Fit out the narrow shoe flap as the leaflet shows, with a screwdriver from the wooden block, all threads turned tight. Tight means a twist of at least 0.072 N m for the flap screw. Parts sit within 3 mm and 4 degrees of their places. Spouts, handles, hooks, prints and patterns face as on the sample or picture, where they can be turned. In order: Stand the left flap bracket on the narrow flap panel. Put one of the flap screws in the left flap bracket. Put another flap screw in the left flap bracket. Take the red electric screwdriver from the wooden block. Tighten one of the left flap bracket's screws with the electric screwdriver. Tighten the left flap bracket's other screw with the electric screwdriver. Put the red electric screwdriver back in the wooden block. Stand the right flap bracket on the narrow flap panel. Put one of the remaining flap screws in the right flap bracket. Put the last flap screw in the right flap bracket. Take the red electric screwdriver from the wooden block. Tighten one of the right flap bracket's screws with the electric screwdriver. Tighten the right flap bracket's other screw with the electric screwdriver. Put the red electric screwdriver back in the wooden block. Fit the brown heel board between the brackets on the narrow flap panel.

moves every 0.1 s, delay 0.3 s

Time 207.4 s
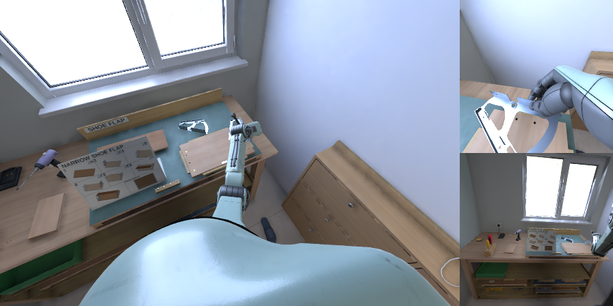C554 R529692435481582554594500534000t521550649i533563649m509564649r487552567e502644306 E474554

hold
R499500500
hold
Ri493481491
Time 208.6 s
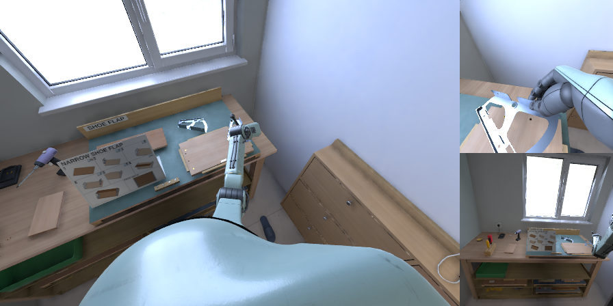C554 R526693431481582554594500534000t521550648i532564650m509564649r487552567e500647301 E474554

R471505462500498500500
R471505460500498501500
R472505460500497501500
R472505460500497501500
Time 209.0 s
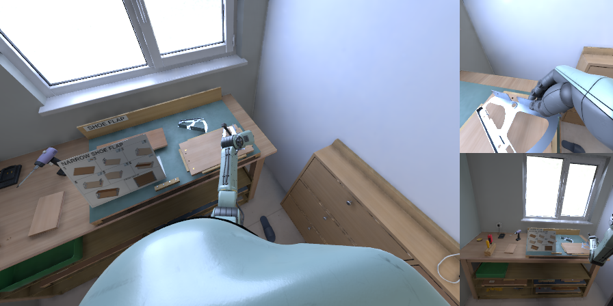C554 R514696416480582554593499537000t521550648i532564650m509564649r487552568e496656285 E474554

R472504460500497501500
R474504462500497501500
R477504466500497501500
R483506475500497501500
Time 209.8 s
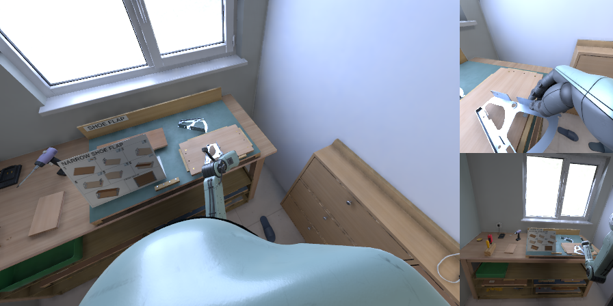C554 R494701387476582552590499543000t521550648i532564650m509564649r487552567e493665256 E474554

R500514500
R500513500
R500511499t504538480
R500506499
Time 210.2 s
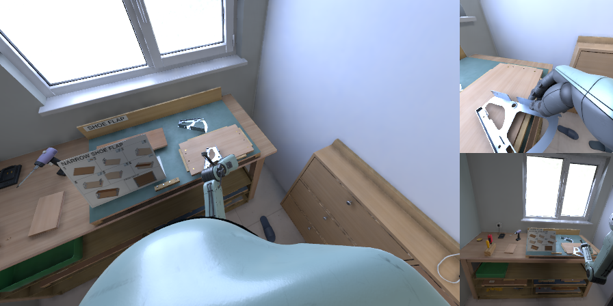C554 R493707386475582552590500543000t521550648i532564650m509564649r487552568e493665255 E474554

R500503499499499500500
hold
hold
Rt502529487i495485493m498489494
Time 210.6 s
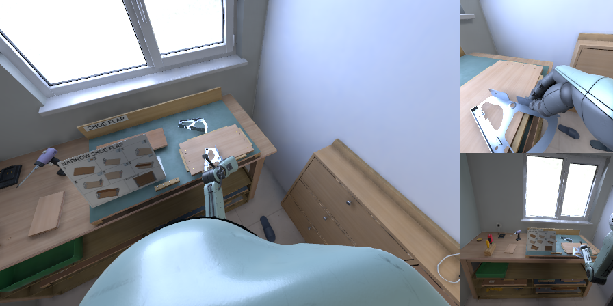C554 R493710386475582552590500544000t521550648i532564650m509564649r487552568e493665255 E474554

Rt501510496i498495498m499496498
Rt500499500i501500500m501500500
Ri501500500m501500500
Ri500501500m500501500
Rt500500499
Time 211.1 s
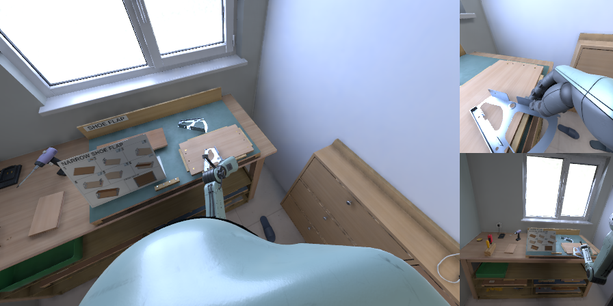C554 R493710386475582552590500544000t521549648i531565650m508565650r487552568e493665255 E474554

Rt500498500i500503500m500503500
Rt499493500i500507500m500507500r500499503
Rt498488500i499510500m500511500r500499506
Rm500508500r500499506
Rt499494500r500499507
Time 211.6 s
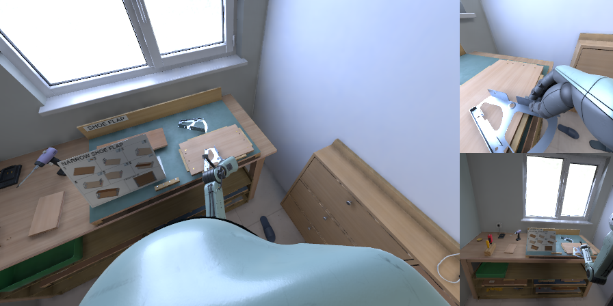C554 R493710386475582551590500544002t521546649i532567650m509568650r487552568e493665255 E474554

Rr500498505
Rm499500500r500498505
Rr500498505
Rr500499504
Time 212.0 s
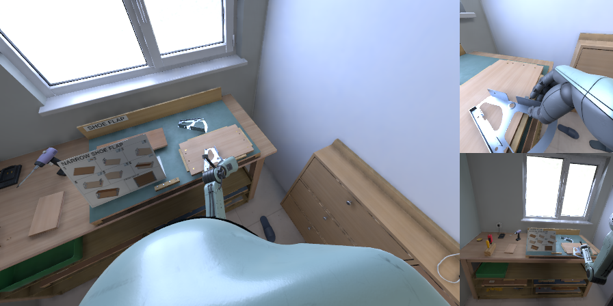C554 R493710386475582551590500544022t520536649i531576650m509577650r487550575e493665255 E474554

Rr500500503
hold
hold
R500490500
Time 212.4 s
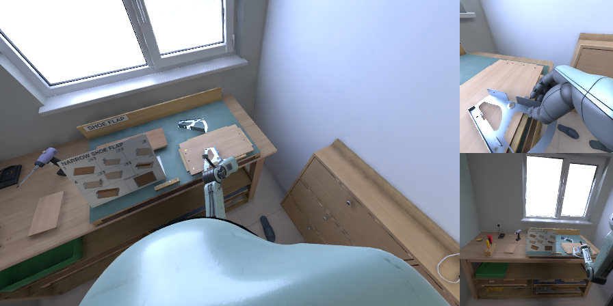C554 R493710386475582551590500544022t520535649i531576650m508577650r487548581e493665255 E474554

R500481500r500500499
R500479500500499498500
R500481501499498496500r500500498
R499486501498495493500
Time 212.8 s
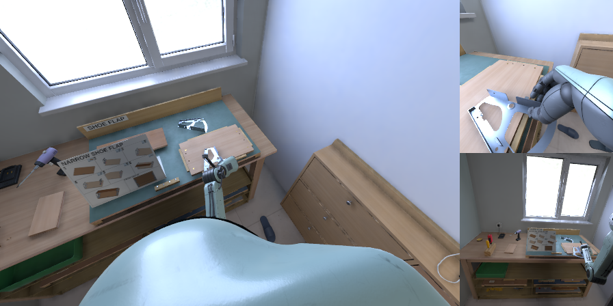C554 R493707386475582551590500544022t520535649i531576650m508577650r487548582e493665255 E474554

R498490500498491490500
R497493499497489488500
R497493499497489486500
R497494498496489486500
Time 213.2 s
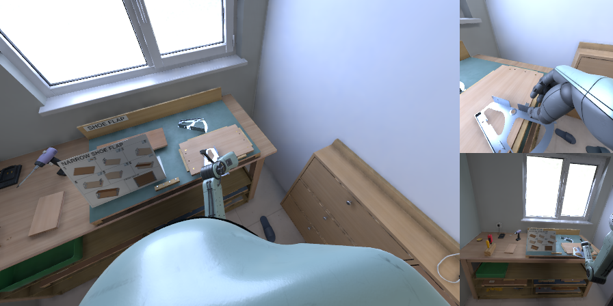C554 R493700386479585548587494549022t520535649i531576650m508577650r487548580e493665255 E474554

R496496497496489486500
R495497497496489487500
R494498496496489487500
R494498495496489486500
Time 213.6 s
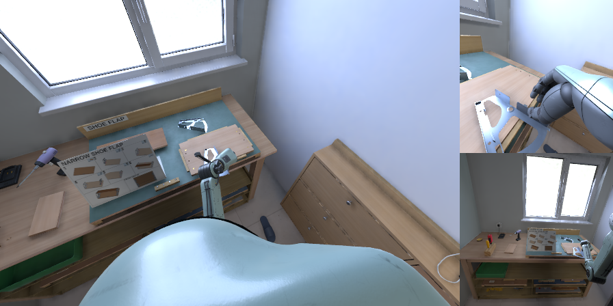C554 R492697385490591540574480564022t520535649i531576650m508577650r487548580e493665255 E474554

R494499495496489486500
R494500495496489487500
R494501495495489487500
R494501495495489487500
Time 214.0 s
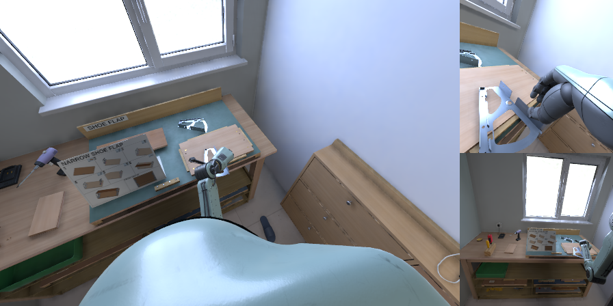C554 R490696383503594534556470577022t520535649i531576650m508577650r487548580e492665254 E474554

R494501494495489487500
R494502493496489487500
R493502493496488486500
R493502493495488486500
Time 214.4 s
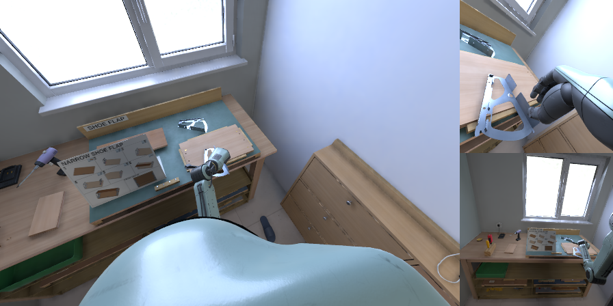C554 R488697380518594528536467587022t520535649i531576650m508577650r487548580e492665253 E474554

R494503493495489487500
R494503493495489487500
R493503493495489487500
R493503493496489487500
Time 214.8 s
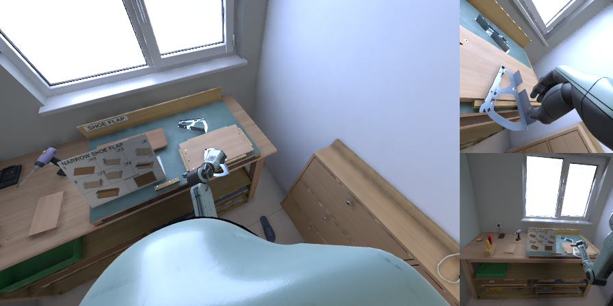C554 R486698377533591526512468594022t520535649i531576650m508577650r487548580e492665251 E474554

R493503493496489487500
R494504493495489486500
R494504493495489486500
R494504493495489487500
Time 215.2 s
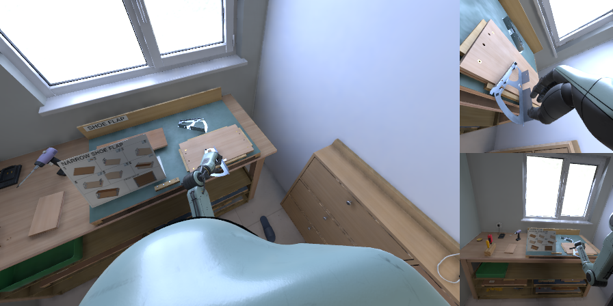C554 R483699374547584527490475596022t520535649i531576650m508577650r487548580e493666248 E474554

R495504493496489487500
R495504493496489487500
R494504492495489487500
R494504493495489486500
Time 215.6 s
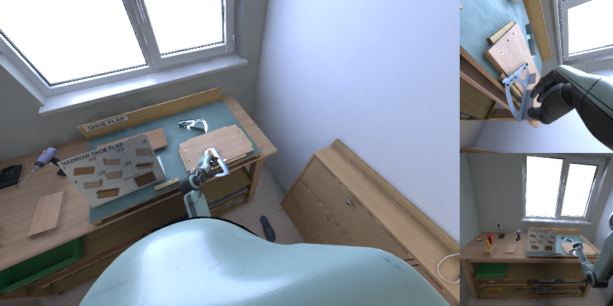C554 R481700371559575530469487594022t520535649i531576650m508577650r487548580e493666246 E474554

R495504494496490487500
R497502496498494493500
R499501498499498498500
R500500500
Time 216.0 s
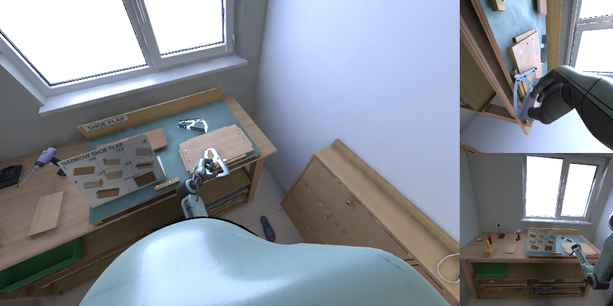C554 R479701368568563536452502588022t520535649i531576650m508577650r487548580e494666244 E474554

hold
R500500500500500500500
R498502497498495494500
R495504494496491489500
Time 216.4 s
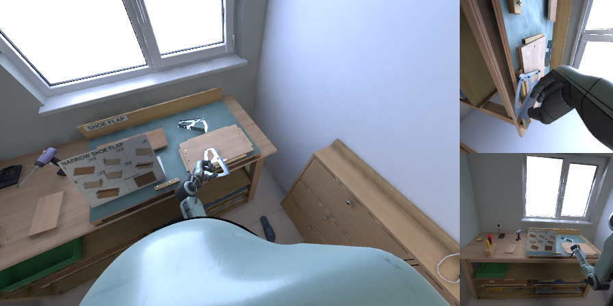C554 R479702367570561538449505586022t520535649i531576650m508577650r487548580e494666244 E474554

R495505493496489487500
R495505494496489486500
R495505494496489486500
R495505494496489486500
